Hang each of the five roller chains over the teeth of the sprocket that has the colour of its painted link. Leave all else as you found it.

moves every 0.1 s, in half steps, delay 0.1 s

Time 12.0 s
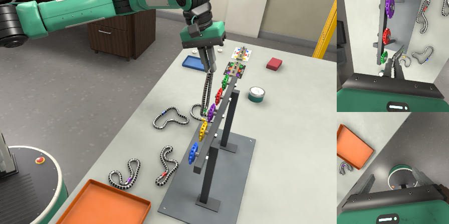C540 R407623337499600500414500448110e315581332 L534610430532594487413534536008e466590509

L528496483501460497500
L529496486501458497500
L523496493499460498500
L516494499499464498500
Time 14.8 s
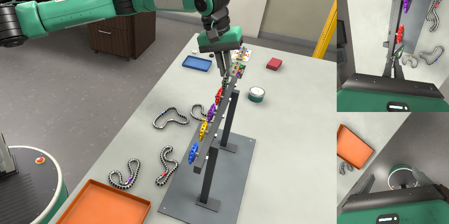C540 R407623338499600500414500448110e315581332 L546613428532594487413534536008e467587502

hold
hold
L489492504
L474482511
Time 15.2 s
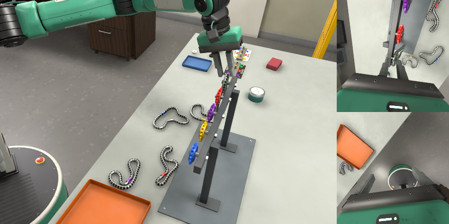C540 R406623337499600500414500448110e315581332 L546613429531594487413534536022e467587502

L447486519501500502500
L418510527502500508500
L403542525507500517500
L403574519510500524500
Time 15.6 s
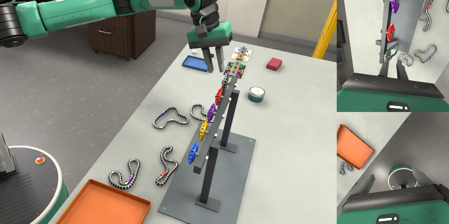C540 R406623338499600500414500448110e315581332 L536612432530595488412532536022e466591509

L409594513511500528500
L417602510511500526500
L423604508507500521500
L427606509506500519500
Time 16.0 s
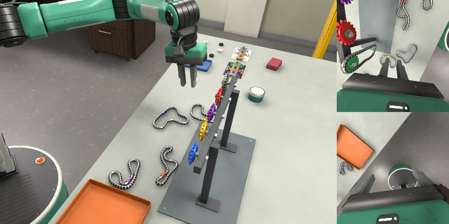C540 R407623337499600500414499448110e315581332 L516633435512599496408513538022e464600518

L434598509505500515500
L447582507504500513500
L462560506503500510500
L476536504502500506500
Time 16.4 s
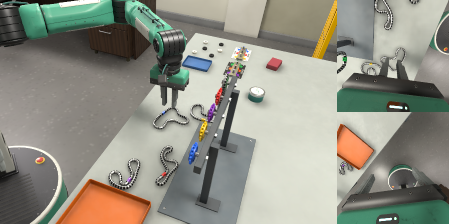C540 R407623338499600500414499448110e315581332 L505651436503600499408503538022e463603521

L486516502
hold
hold
hold
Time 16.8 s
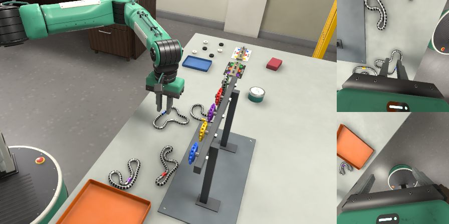C540 R406623338499600500414500448110e315581332 L502656437500600500407500538022e462604522

hold
hold
hold
hold
L502516508
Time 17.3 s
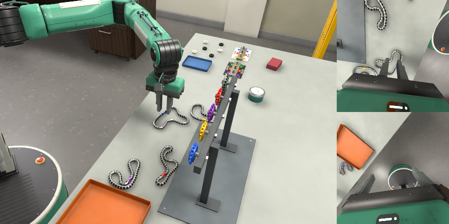C540 R406623337499600500414500448110e315581332 L502656437500600500407500538022e462604522

L507538515
L506554519
L506558517500500500500
L502550512
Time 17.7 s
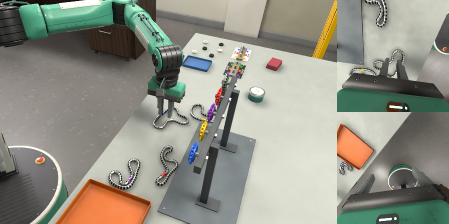C540 R407623338499600500414500448110e315581332 L503663439500600500407500538022e462605523

L500538506
L498528501
L498524501
L498514501
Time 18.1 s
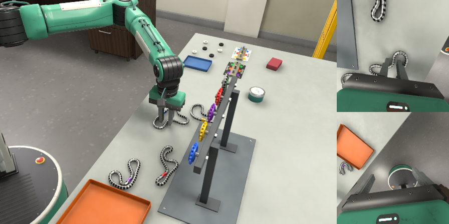C540 R406623337499600500414500448110e315581332 L504673440500600500407500538022e462606523

hold
hold
L496498501500500500478
hold
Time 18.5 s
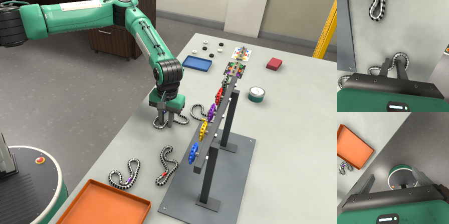C540 R406623338499600500414500448110e315581332 L504675440500600500407500538022e462606523

L498496501
hold
L498492501
L497472499
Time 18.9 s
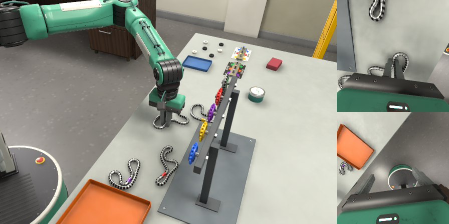C540 R407623337499600500414500448110e315581332 L504674440500600500407500538008e462606523

L498444494
L499416477499500496500
L498402456498500494500
L499400431497500490500
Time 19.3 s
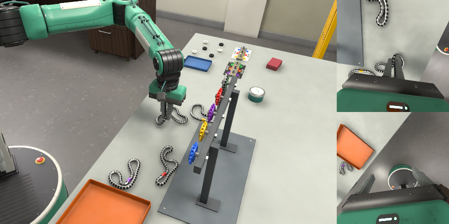C540 R407623338499600500414499448110e315581332 L504662437502600499407502538008e462605523

L499406414496500489500
L499412406496500487500e523458429
L500416403493500485500
L500418401493500485500
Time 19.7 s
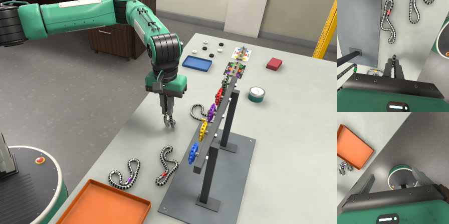C540 R407623337499600500414499448110e315581332 L505643420510599497408510538008e466599511

L498422398493500485500
L500424395493500485500e510454408
L501428392494500487500e505452404
L500432391494500489500e499454399
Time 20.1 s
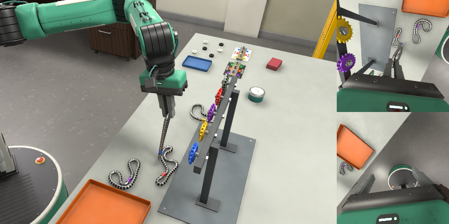C540 R407623337499600500414499448110e315581332 L505628398519598492409521537008e469590494

L498438389496500489500e493458395
L496444385496500487500e489466388
L498450385496500487500e482468386
L499462399494500489500e479476404
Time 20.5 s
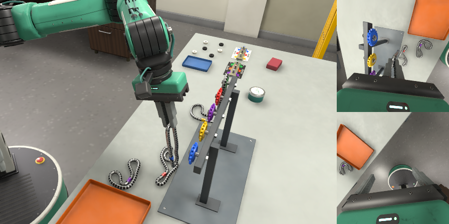C540 R407623337499600500414499448110e315581332 L505615374527596490411529536008e468581472

L497472421495500491500
L499482452
L498488475499500496500
hold
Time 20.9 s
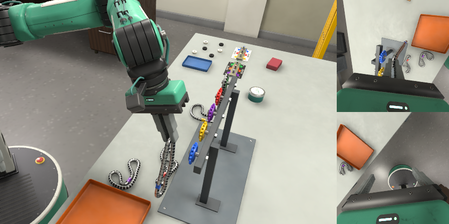C540 R406623337499600500414500448110e315581332 L505611360531594488413534535008e464577456

L497496499
hold
hold
hold
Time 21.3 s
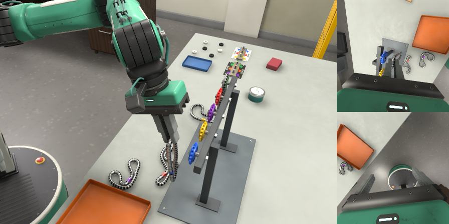C540 R407623338499600500414499448110e315581332 L505610359532594487413534535008e464577455

hold
L494498502
hold
hold
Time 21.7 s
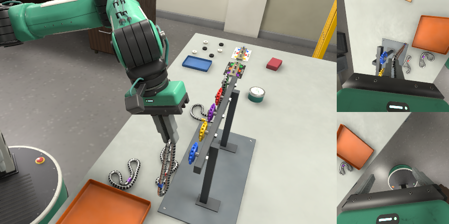C540 R406623337499600500414500448110e315581332 L505611359532594487413534535008e464577455

hold
hold
hold
hold
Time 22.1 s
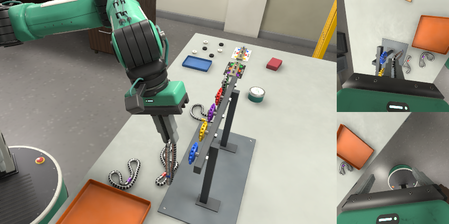C540 R407623337499600500414500448110e315581332 L505611359532594487413534535008e464577455

hold
L512494498500484500500
L527492493500468500500
L534494489500460500500
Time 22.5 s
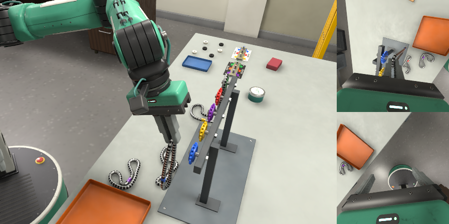C540 R407623338499600500414499448110e315581332 L507610359532594490410534529008e464576454

L532498488499458498500
L523498493499458498500
L514496498499462498500
L509496510501478497500e487496473
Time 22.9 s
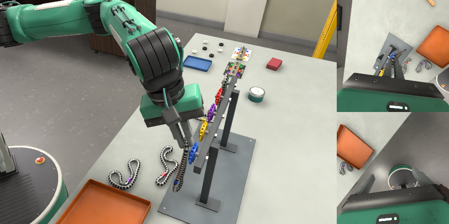C540 R407623337499600500414499448110e315581332 L514610356534594500406534498008e459576441

L508496518
L509494527500502500500
L509496529498510501500
L511496526500528500500
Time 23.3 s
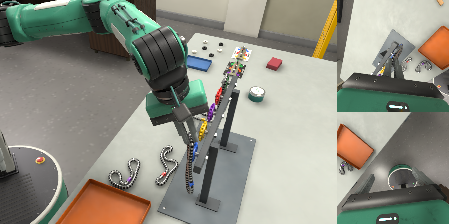C540 R406623338499600500414500448110e315581332 L516610360534594502406534496008e460575443

L510496518500544500500
L509496510500552500500
L504500501500552500500
L496502489500534500500
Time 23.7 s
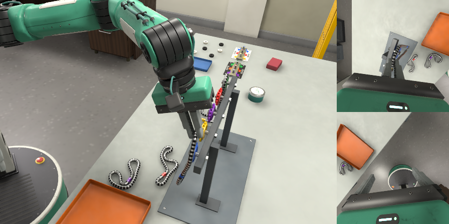C540 R406623338499600500414500448110e315581332 L519610363533594491410534526008e463577451

L489504480500514500500
L489506478
L491508486e494500481
L494506496
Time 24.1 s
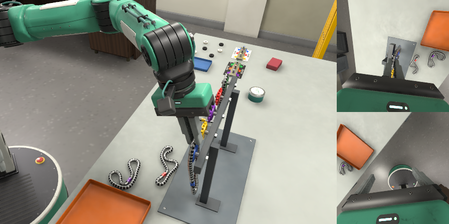C540 R406623337499600500414500448110e315581332 L518612359532594487413534535008e464579451

hold
hold
hold
hold
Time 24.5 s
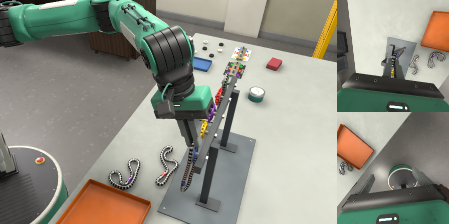C540 R407623338499600500414499448110e315581332 L518613359532594487413534535008e463578450

hold
hold
L496496499
hold
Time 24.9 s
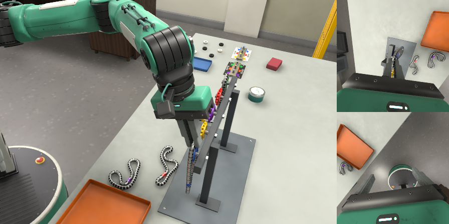C540 R407623338499600500414500448110e315581332 L518613359532594487413534535008e463578450

hold
hold
hold
hold
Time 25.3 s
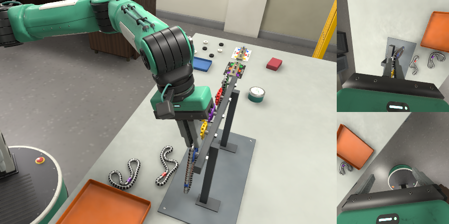C540 R407623337499600500414500448110e315581332 L518613358532594487413534535008e463578450

hold
hold
hold
hold
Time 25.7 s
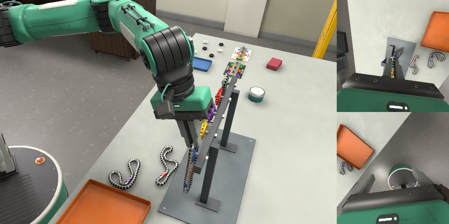C540 R407623337499600500414500448110e315581332 L518613358532594487413534535008e463578450

hold
hold
hold
hold
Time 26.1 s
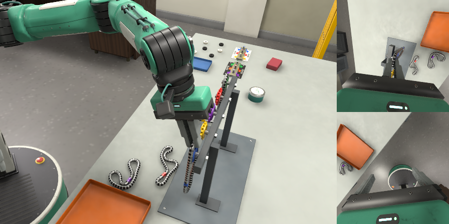C540 R407623337499600500414500448110e315581332 L518613358532594487413534535008e463578450

hold
hold
hold
hold
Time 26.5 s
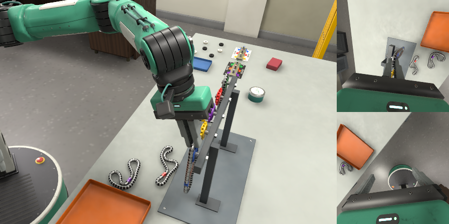C540 R407623337499600500414500448110e315581332 L518613358532594487413534535008e463578450

hold
hold
hold
hold
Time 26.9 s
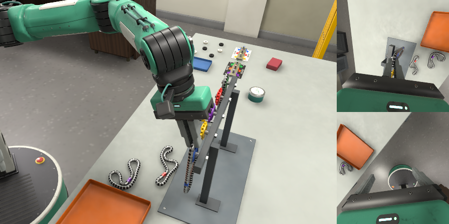C540 R407623337499600500414500448110e315581332 L518613358532594487413534535008e463578450

hold
hold
hold
hold
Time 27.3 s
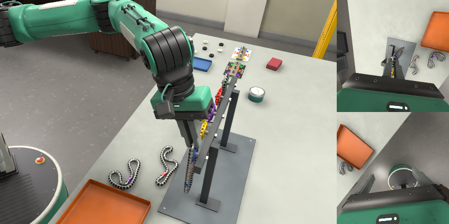C540 R407623337499600500414500448110e315581332 L518613358532594487413534535008e463578450

hold
hold
hold
hold
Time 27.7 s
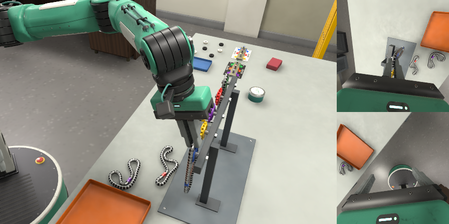C540 R407623337499600500414500448110e315581332 L518613358532594487413534535008e463578450

hold
hold
hold
hold
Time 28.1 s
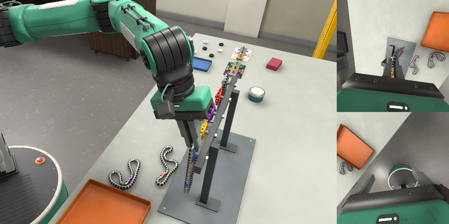C540 R407623337499600500414500448110e315581332 L518613358532594487413534535008e463578450

hold
hold
hold
hold
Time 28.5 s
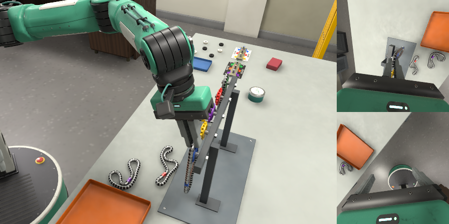C540 R407623337499600500414500448110e315581332 L518613358532594487413534535008e463578450

hold
L496496501500500500514
hold
hold
